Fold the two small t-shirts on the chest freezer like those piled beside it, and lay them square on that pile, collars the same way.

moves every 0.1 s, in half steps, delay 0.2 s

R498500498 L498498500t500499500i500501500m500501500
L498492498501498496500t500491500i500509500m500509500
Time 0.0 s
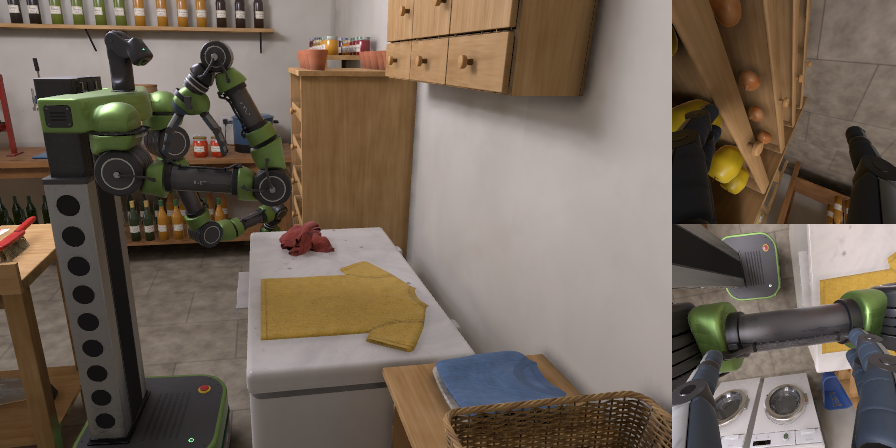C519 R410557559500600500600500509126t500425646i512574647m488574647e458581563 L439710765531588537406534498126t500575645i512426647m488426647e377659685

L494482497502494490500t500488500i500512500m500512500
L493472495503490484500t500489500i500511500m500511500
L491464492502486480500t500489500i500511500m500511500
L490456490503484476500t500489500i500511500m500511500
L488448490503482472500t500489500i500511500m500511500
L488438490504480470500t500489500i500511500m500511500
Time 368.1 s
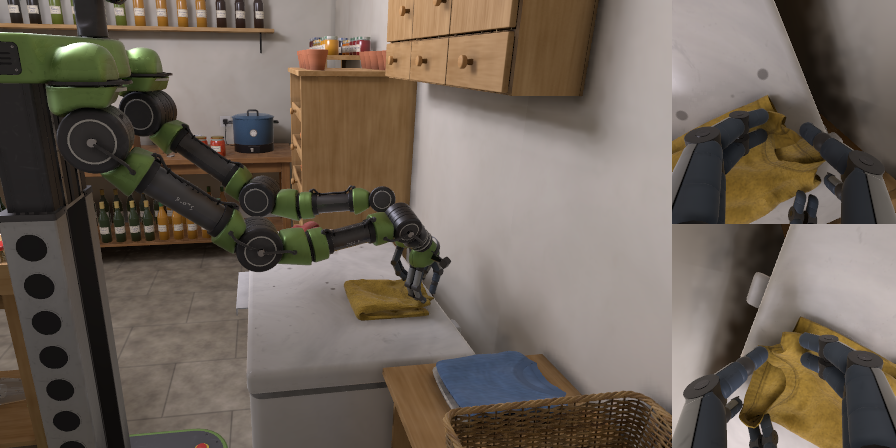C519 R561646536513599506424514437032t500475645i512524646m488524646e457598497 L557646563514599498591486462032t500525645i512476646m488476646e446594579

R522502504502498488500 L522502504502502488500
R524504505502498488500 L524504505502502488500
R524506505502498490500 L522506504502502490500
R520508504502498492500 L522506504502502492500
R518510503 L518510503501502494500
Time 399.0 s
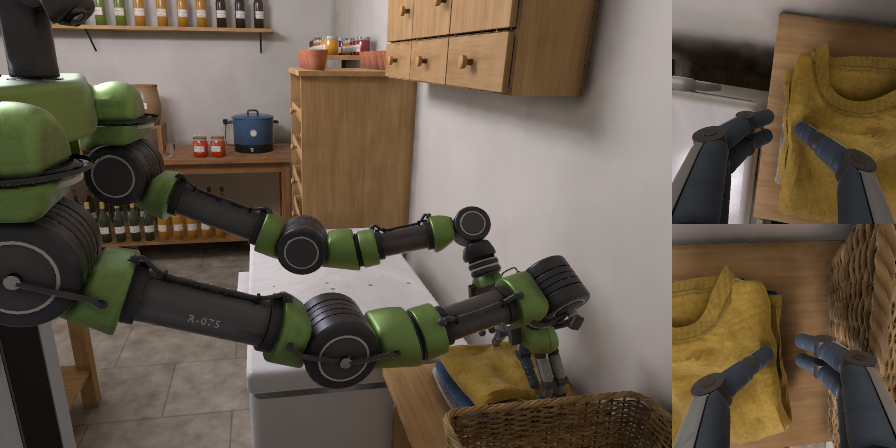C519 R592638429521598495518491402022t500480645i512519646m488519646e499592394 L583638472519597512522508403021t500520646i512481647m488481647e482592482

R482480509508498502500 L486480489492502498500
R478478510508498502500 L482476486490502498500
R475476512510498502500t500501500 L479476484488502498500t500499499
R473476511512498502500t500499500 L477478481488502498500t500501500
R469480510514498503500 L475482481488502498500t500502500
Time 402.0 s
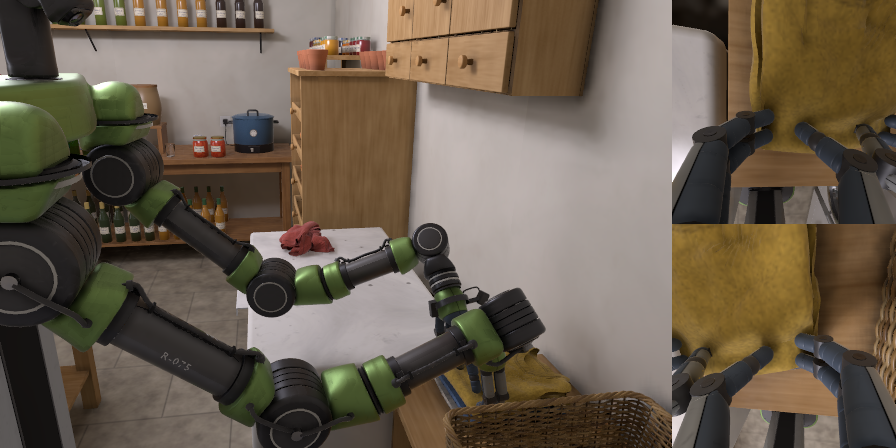C519 R567644433511598514521512403022t500480645i512519646m488519646e484616389 L562644460516598491518488402021t500520645i512481646m488481646e467616482

R500458500 L498458500
R500462502 L500464500
R502474502500500498500 L502474500500500498500
R506484503501500496500 L506484501501500496500
R516492503501500494500 L515492505501500494500
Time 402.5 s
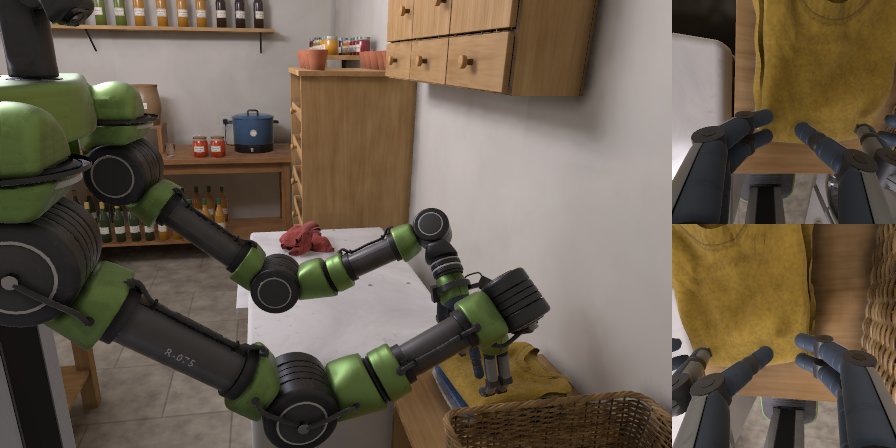C519 R568635433511598514521512403022t500480645i512519646m488519646e487613389 L563636460516598491518488402022t500520645i512481646m488481646e469613482

R528496505502500492500 L527496507502500492500
R541498508502500492500 L541498510502500492500
R553498510502500490500 L553498510502500492500
R563498512502500490500 L563498512502500492500
R567498513502500490500 L566498515502500490500
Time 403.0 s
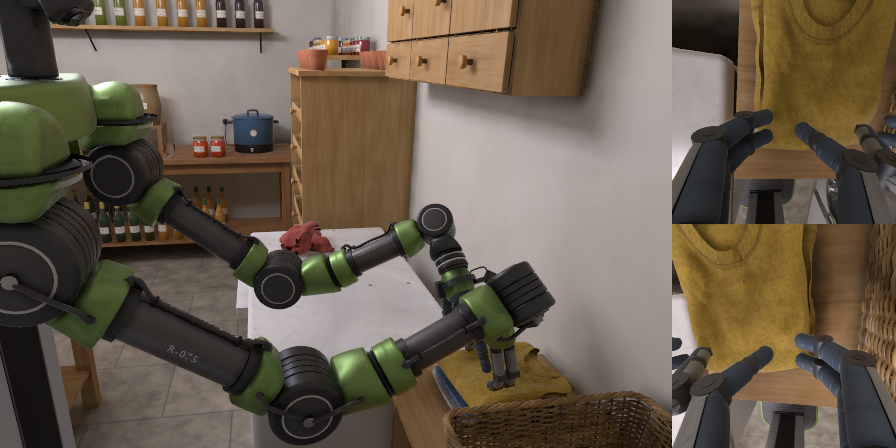C519 R573634434515598515522512403022t500480645i512519646m488519646e489609390 L568634461520598492518488402022t500520645i512481646m488481646e472609482

R569498513502500490500 L568498515502500490500
R564498514502500490500 L564498514502500490500
R557498513502500490500 L557496511502500490500
R547498511502500490500 L547496509502500490500
R533498506502500490500 L533498506502500490500
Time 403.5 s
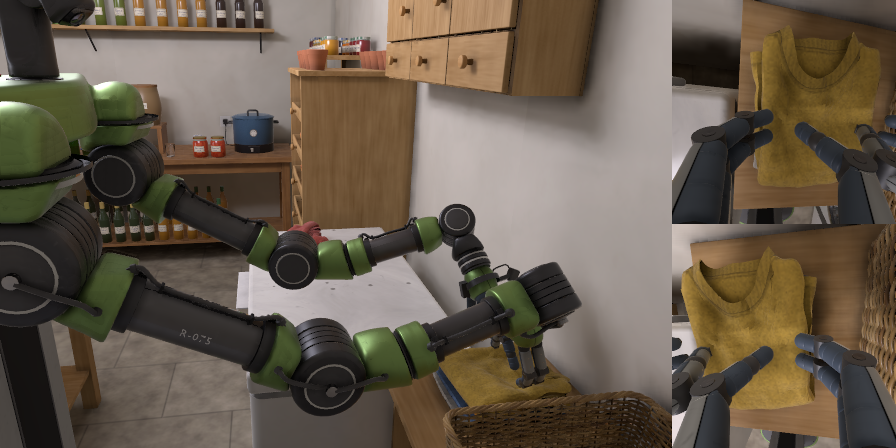C519 R588635437521596517523512403022t500480645i512519646m488519646e497597391 L582635464526596493517488402022t500520645i512481646m488481646e480597483

R520500504 L519500506502500492500
R510508502 L509510504
R504518501 L506518501
R502528500 L502528500
R500536500 L500534500
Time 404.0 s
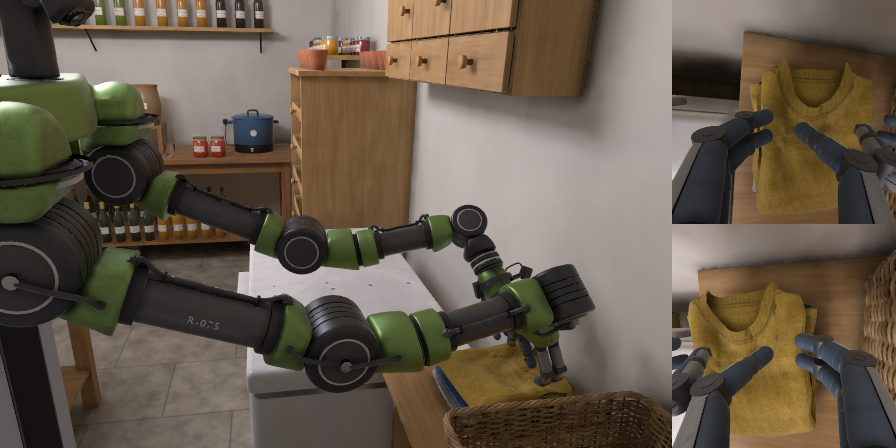C519 R594635438525595517523512403022t500480645i512519646m488519646e499592392 L589635465530595494516488402022t500520645i512481646m488481646e482592484

R500538500 L498538500
R498540500 L498540500
R496538499 L496538499
R494530499 L496530501
R492512498 L492512500
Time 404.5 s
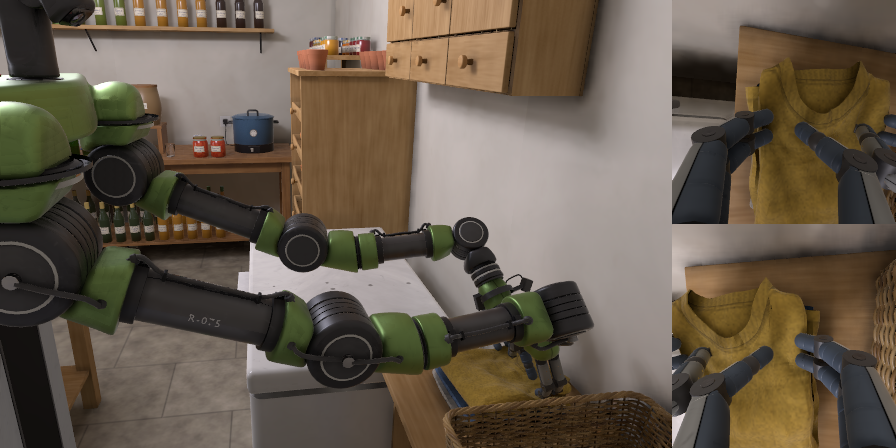C519 R595642438525595517523512403022t500480645i512519646m488519646e500591392 L590642465530595494516488402022t500520645i512481646m488481646e483591484

R490490498 L490492500
R489472496 L487474502498500502500
R487462495500500502500 L487462502
R487454493 L485452501500500502500
R487450493499500504500 L485450501500500502500
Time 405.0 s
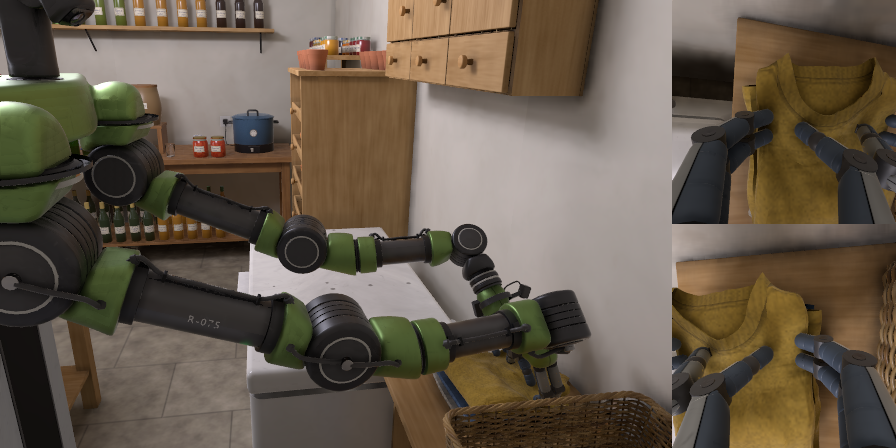C519 R594644438525595517523511403022t500480645i512519646m488519646e499593392 L589644465530595493516488402022t500520645i512481646m488481646e482593484

R487450493 L485450501500500502500
R487452495 L485452501499500504500
R489458496500500502500 L485458501
R491464496 L489464502
R493476497500500502500 L491476502
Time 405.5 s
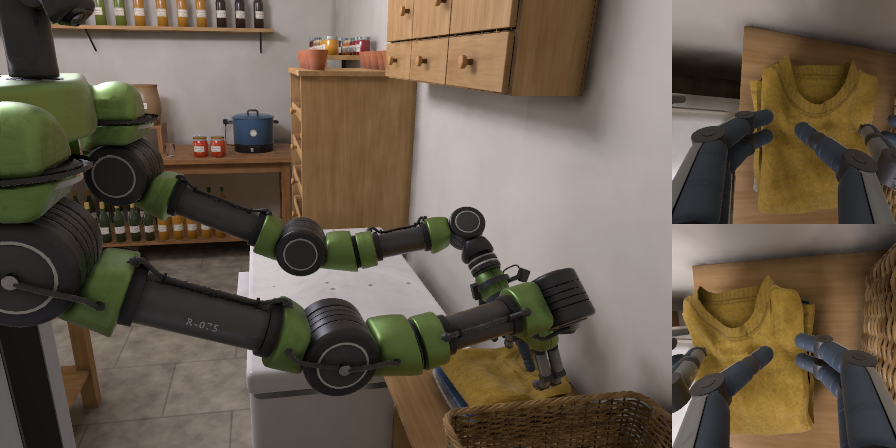C519 R592634437524596517523512403022t500480645i512519646m488519646e499593391 L587634466529596493516488402022t500520645i512481646m488481646e482593484

hold
hold
hold
L496498499
hold
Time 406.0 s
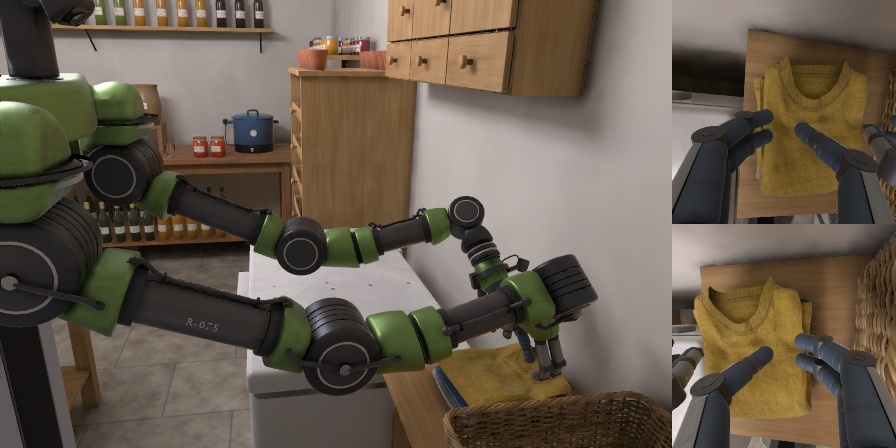C519 R592631436523596517523512403022t500480645i512519646m488519646e499593391 L586631466528596493517488402022t500520645i512481646m488481646e482593484

R496492501 L496494499
R496480501e504474501 L496482499e504472501
R496462499e504454501 L496462499e504452501
R496444499e504436501 L496444499e506436501
R496432499e504430501 L496432499e506428501
R496430499e506430501 L496430501e506428501
R496432499e506430501 L496432501e506430501
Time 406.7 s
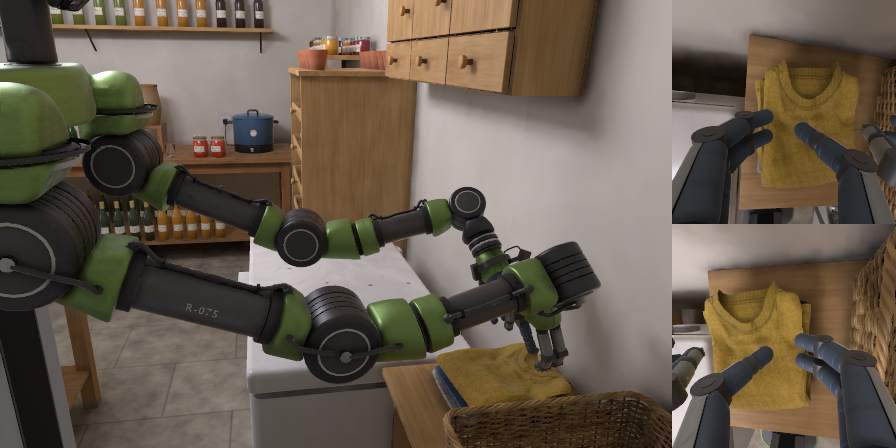C519 R592623436523596517523512403022t500480645i512519646m488519646e499586391 L586623466528596493516488402022t500520645i512481646m488481646e482586484

R496442499e504432501 L496442501e504432501
R496454499e504438501 L496456499e504438501
L496474499
hold
hold
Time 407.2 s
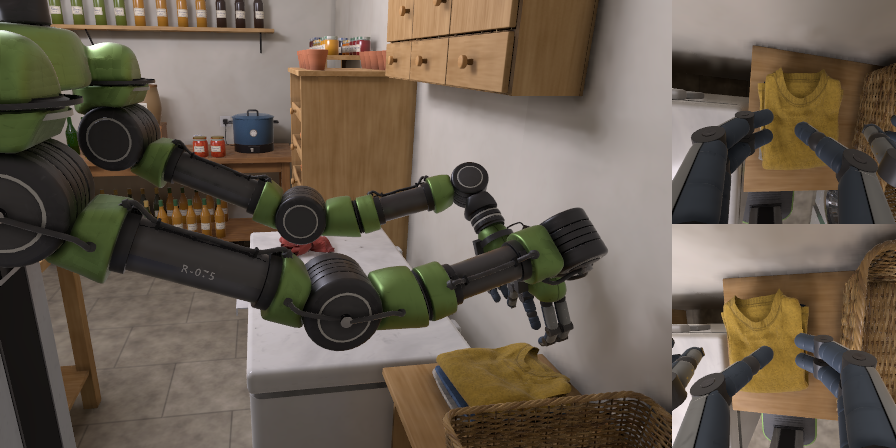C519 R592613436523596517523512403022t500480645i512519646m488519646e499576391 L586613466528596493516488402022t500520645i512481646m488481646e482576484

hold
hold
B500505500
B499513499
B498523499
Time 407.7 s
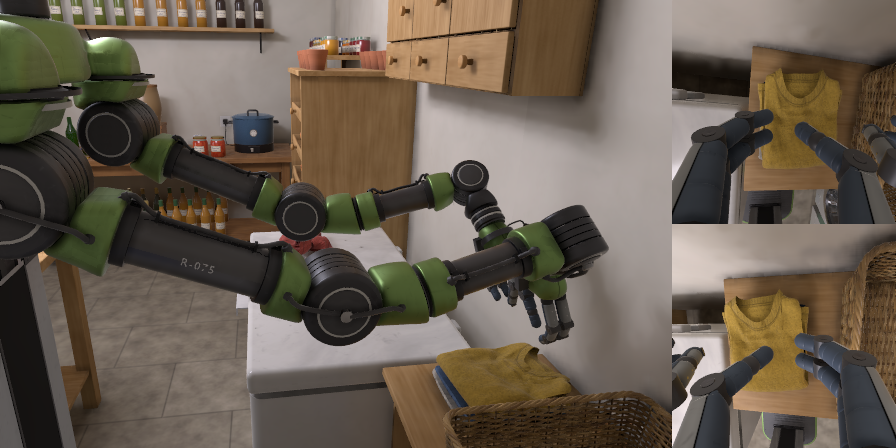C519 R592612436523596517523512403022t500480645i512519646m488519646e499574391 L586612466528596493517488402022t500520645i512481646m488481646e481575484

R494496509 B498531499
B497539499
B497546498
B496552498
B496557498
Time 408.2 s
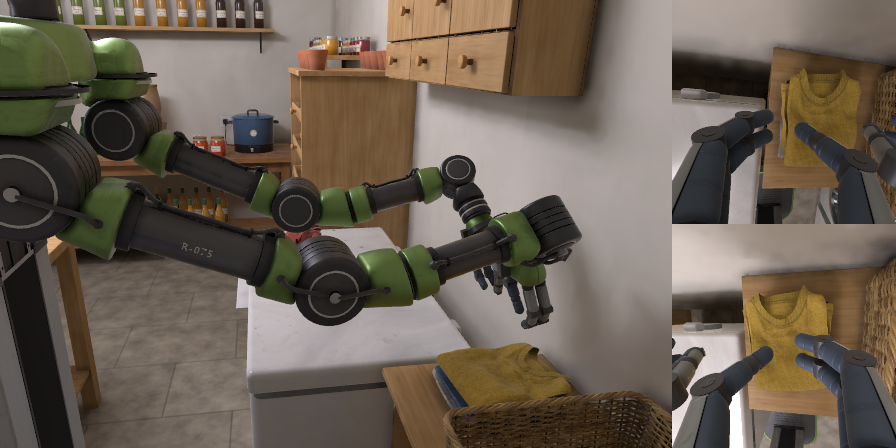C519 R587612453523596517522512403022t500480645i512519646m488519646e494574409 L582612483528596493516488402022t500520645i512481646m488481646e477575502

B496562497
B496566497
B495569497
B495570498
B495570498
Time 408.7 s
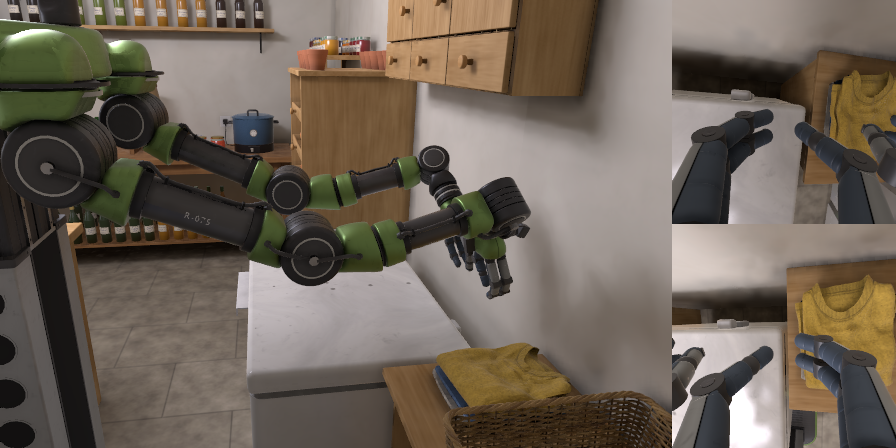C519 R580612481523596517521512403022t500480645i512519646m488519646e488574434 L575612510528596493515488402022t500520645i512481646m488481646e472575527

B495569497
B495567497
B495564497
B496560498
B496555498
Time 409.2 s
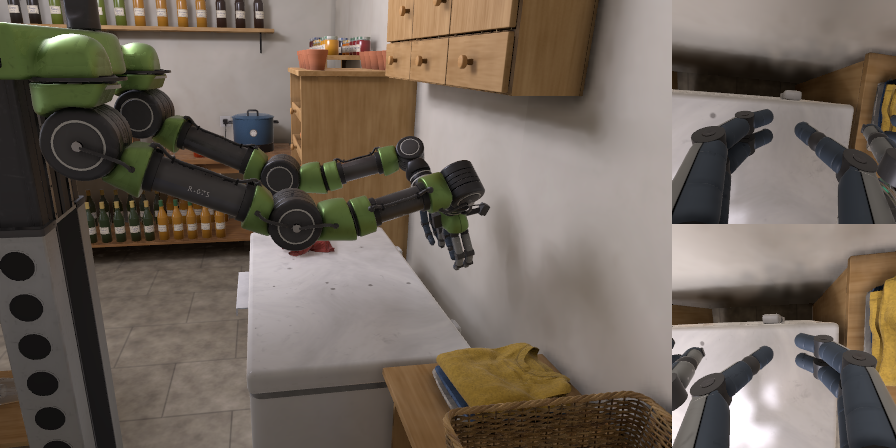C519 R571612519523596516520511403022t500480645i512519646m488519646e477574476 L566612549528596492514488402022t500520645i512481646m488481646e462575569

B497548498
B497541498
B498534499
B498527499
B499518499
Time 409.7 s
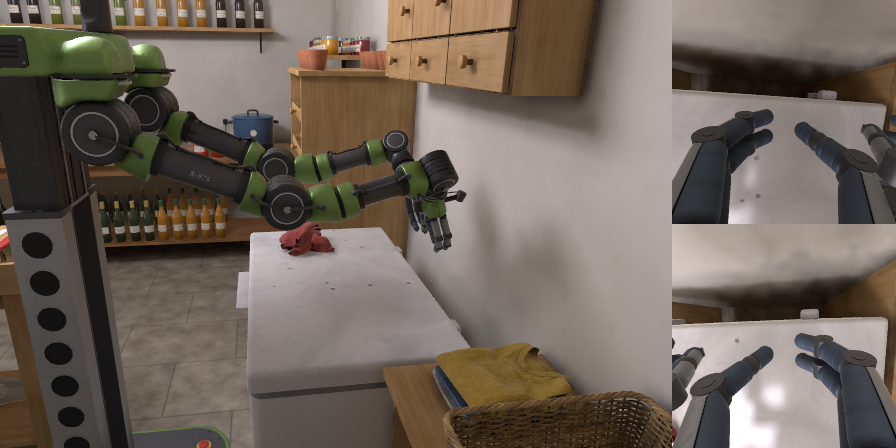C519 R566612541523596516520511403022t500480645i512519646m488519646e472574496 L561612571528596492513488402022t500520645i512481646m488481646e458575590

B499509500
hold
hold
hold
hold
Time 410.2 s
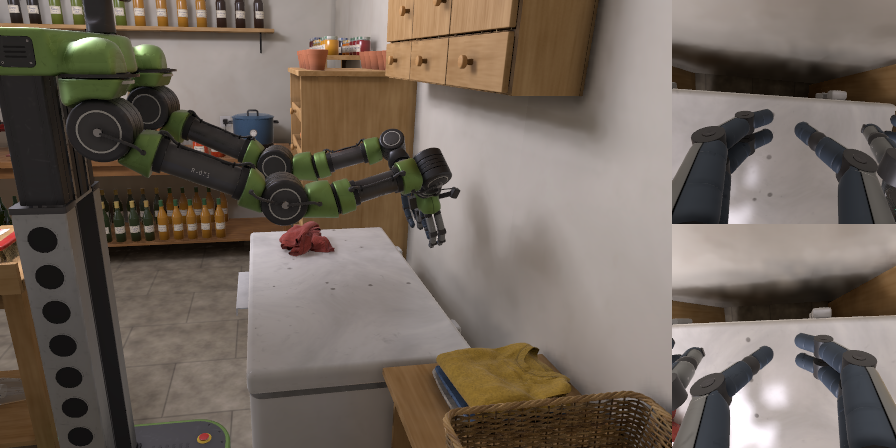C519 R565612547523596516520512403022t500480645i512519646m488519646e470574504 L560612576528596492513488402022t500520645i512481646m488481646e456575598

hold
R493498505 L493498505t500501500i500499500m500498500
R478502508500504502500 L480502508502496500500t500510500i500491500m500490500
R459508514500508502500 L462506515504492501500m500490500
R439512523499510504500 L445512524506488501500i500492500
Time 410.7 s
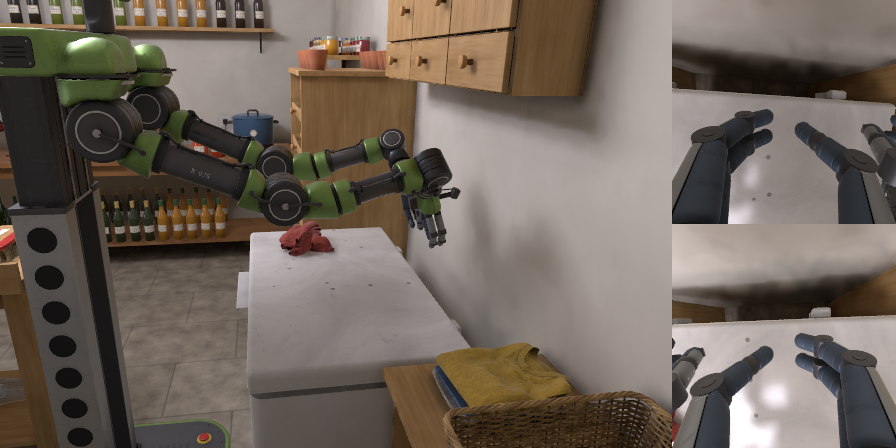C519 R564612547523596516519512403022t500480645i512519646m488519646e470575504 L559612577528596492514488402026t500522645i512479646m488479646e455576598

R427514529501512504500 L431514530507486503500
R416516535501514506500 L424516536509484504500
R409518538501518506500 L417518539509484504500
R402520542501518506500 L411522542511482504500
R396522545501520506500 L404524545511480506500
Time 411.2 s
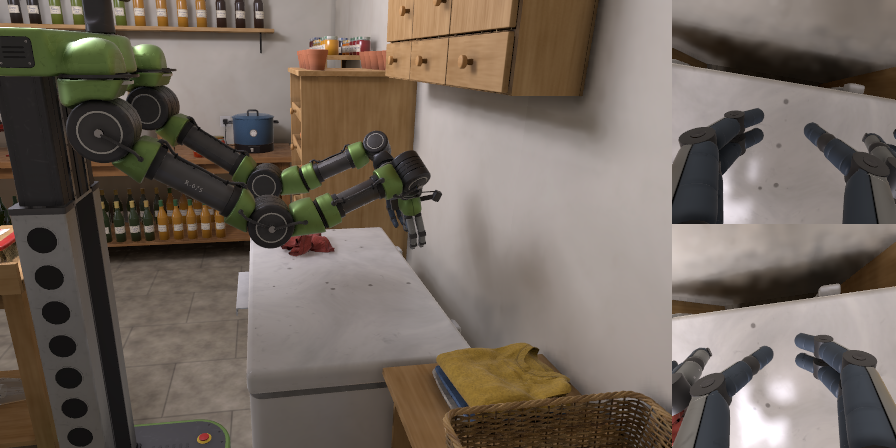C519 R550615553521597514510512401022t500480645i512519646m488519646e460591507 L546615583526596500523494403041t500530645i512471647m488471646e446592599

R389524546500520508500 L398526546513478507500
R385526547500522508500 L393526549513478507500
R380526550500522508500 L391526550513478507500
R378528552500524508500 L388526552513476507500
R376528552500524510500 L388528552513476507500
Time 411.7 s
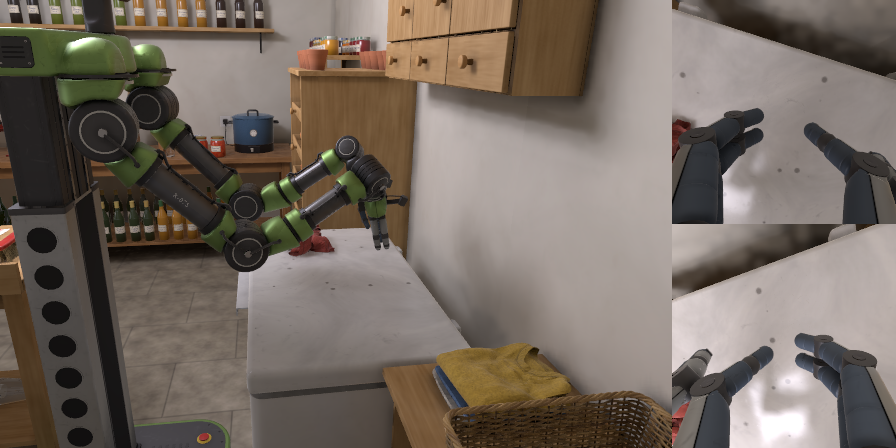C519 R528621562518598512494513401022t500480645i512519646m488519646e443607510 L526621593522597512537503407042t500530645i512471647m488471646e431607600

R376528552500524510500 L388528552513476507500
R378526550500522510500 L390528552515476507500
R380526550500522508500 L391528550515476507500
R385526549500522508500 L395526549513476507500
R389526546500522508500 L398526546513478507500
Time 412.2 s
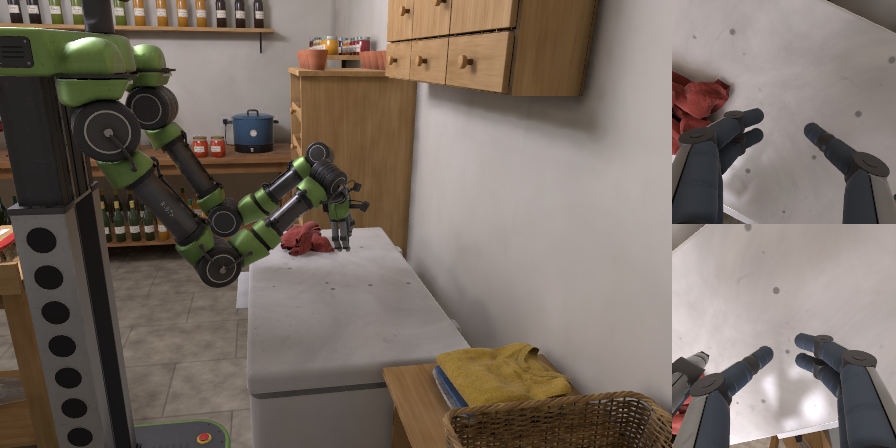C519 R503626573514599509477512403022t500480645i512519646m488519646e426617513 L503627604515596524552513416042t500530645i512471647m488471646e414619601

R396524543503520507500 L404524545511480504500
R401522540503518507500 L409522542511482504500
R407520537501516506500 L418520537511482504500
R416518533501516506500 L424518534509484504500
R427516531501514506500 L433516530509486504500
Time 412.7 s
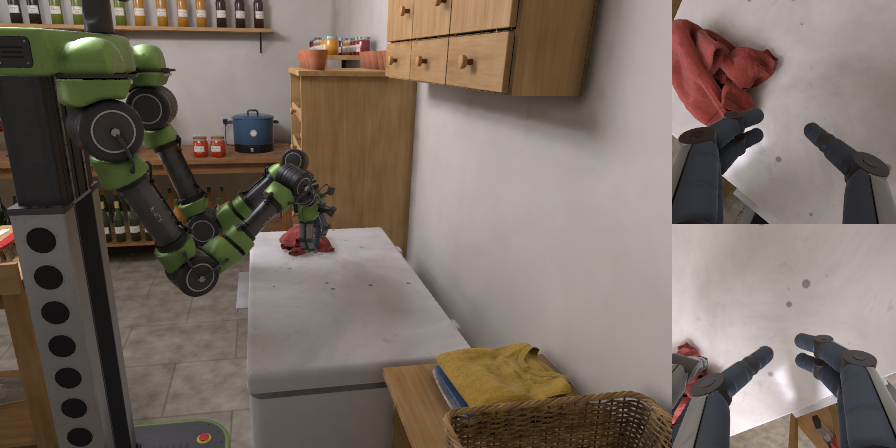C519 R483631581510599509464512407022t500480645i512519646m488519646e415622512 L485631613509594532562520424042t500530645i512471647m488471646e400624601

R438514525501512504500 L442514526507488503500
R456508516 L462508517506492503500
R476504508500504502500 L478504508
hold
hold
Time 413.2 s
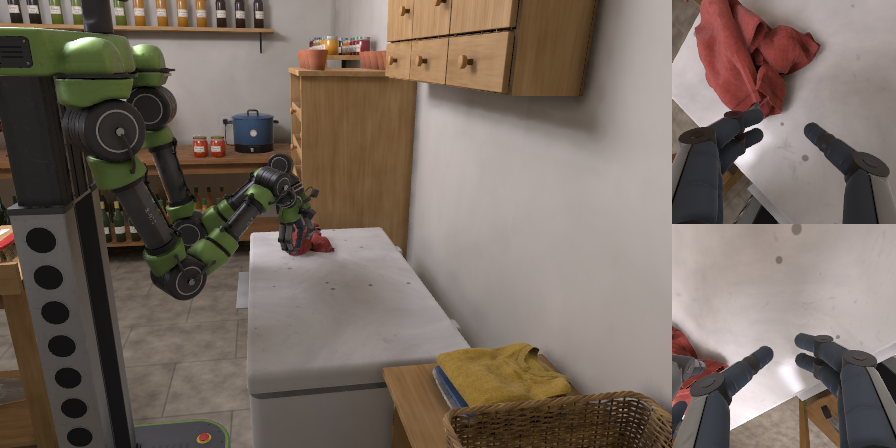C519 R470634587508599508456511411022t500480645i512519646m488519646e407624512 L473634619504592538568525431042t500530645i512471647m488471646e389627601

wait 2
L498498498
hold
R499500496 L501498496
R501500496
L501500496
hold
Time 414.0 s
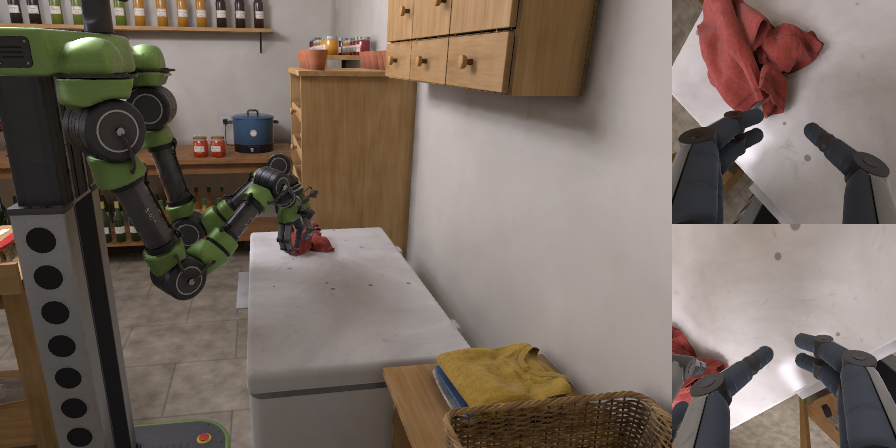C519 R470634587507599508456510411022t500480645i512519646m488519646e407624512 L473634618503592538568526431042t500530645i512471647m488471646e389627600

hold
L498498498
hold
L496498501498496498500t500505500i500495500m500495500
L493498507497490495500
L488498512493484493500
L482498517492478490500t500502500
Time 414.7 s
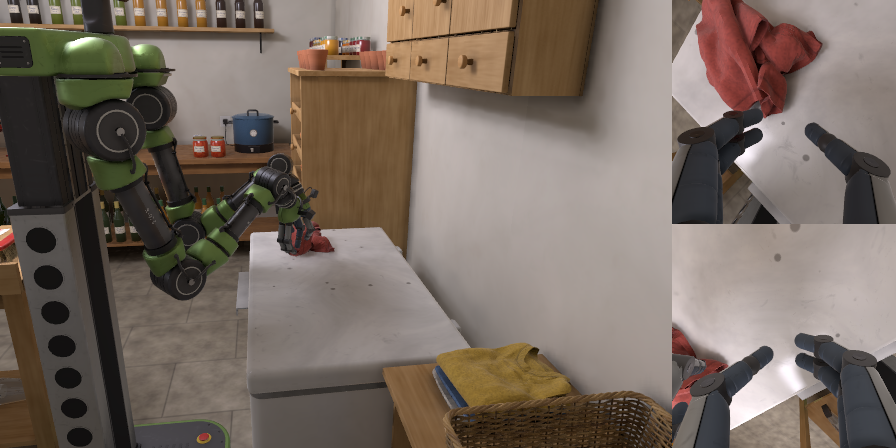C519 R470634587507599508456510411022t500480645i512519646m488519646e407624512 L473635619503593537570525433048t500533645i512468647m488468646e388627600

L480498521490474488500
L479500523490470486500
L477500524489468484500
L475500526487466483500
L472500527487464481500
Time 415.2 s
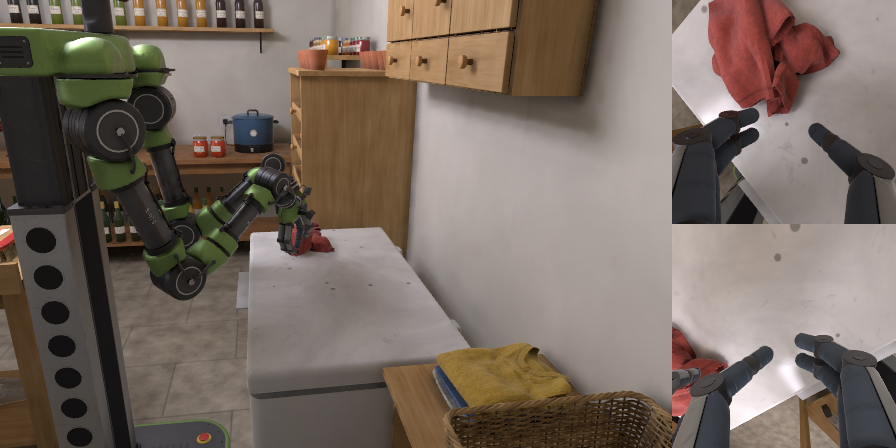C519 R470634587507599508456510411022t500480645i512519646m488519646e407624512 L470635622505595532581515444051t500535645i512466647m488467646e384628601

L472500529485462481500
L470502531485460481500
L470502531485460481500
L470502531485460481500
L468504530485460481500
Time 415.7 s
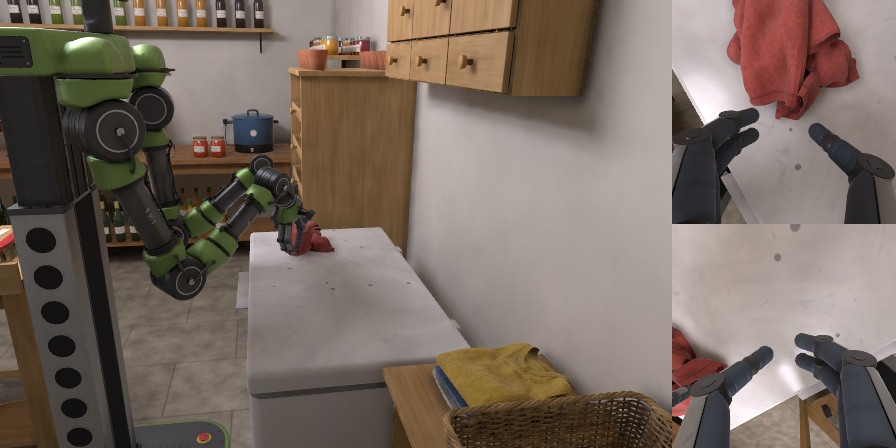C519 R470634587507599508456510411022t500480645i512519646m488519646e407624512 L464635629510597523595497469051t500535645i512466647m488467646e373629599

L468508529483460484500
L470514529482460486500
L472520527481462490500
L475526526481464490500
L475528524483468493500
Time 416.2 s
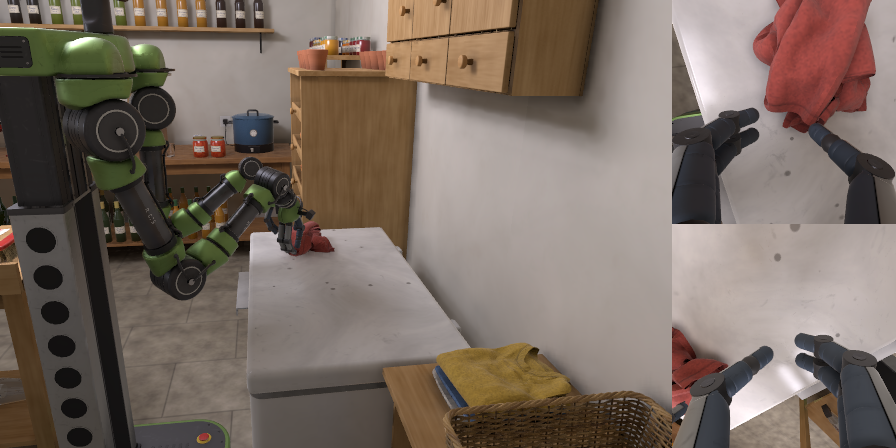C519 R470634587507599508456510411022t500480645i512519646m488519646e407624512 L459637634515598515599485495051t500535645i512466647m488467646e366629596

L475530522483470493500
L478528520487474493500
L481526517487476493500
L486520511491482494500
hold
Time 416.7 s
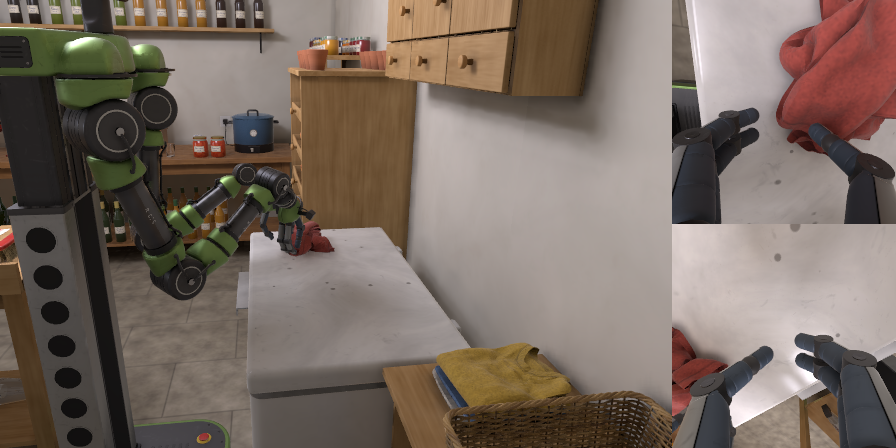C519 R470634587507599508456510411022t500480645i512519646m488519646e407624512 L454643639518598507596481519051t500535645i512466647m488467646e361628593

hold
L496500499500498500500
hold
hold
L498498498
hold
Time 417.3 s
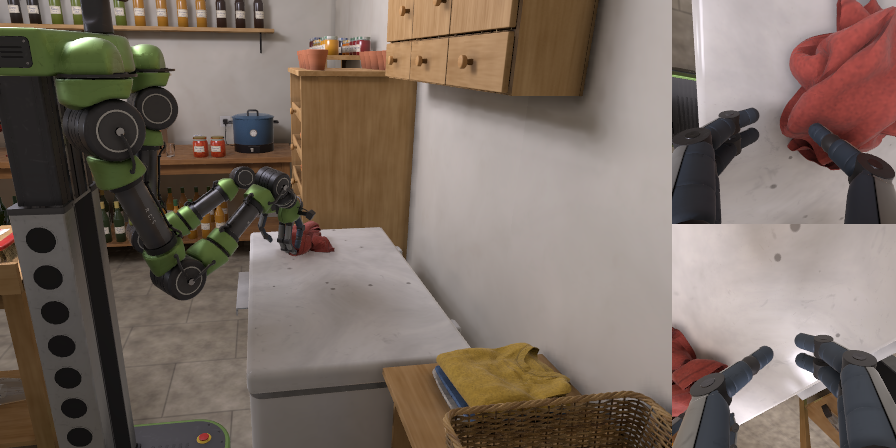C519 R470634587507599508456510411022t500480645i512519646m488519646e407624512 L453645641519598505594480526051t500535645i512466647m488467646e358628591

hold
L498504498
L498510500
L498516500
L498520500
L498524498
L498526498
L498526498
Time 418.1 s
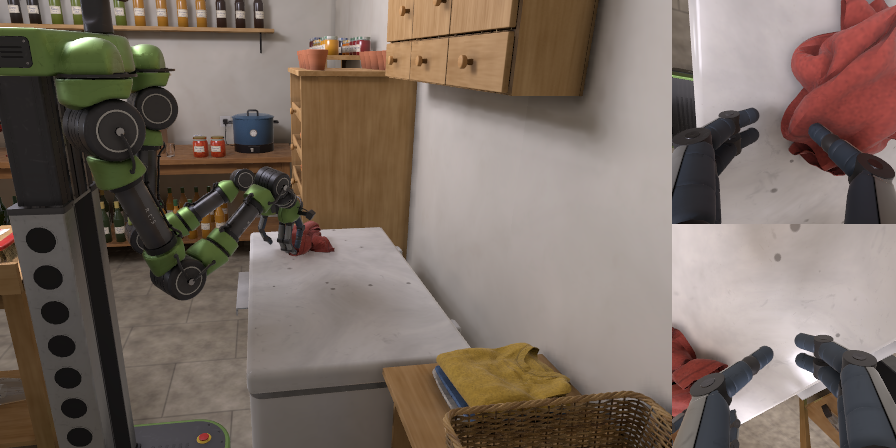C519 R470634587507599508456510411022t500480645i512519646m488519646e407624512 L453648641519598505595480526051t500535645i512466647m488467646e357628590

L498524498
L498522498
L498518498
L498512498
hold
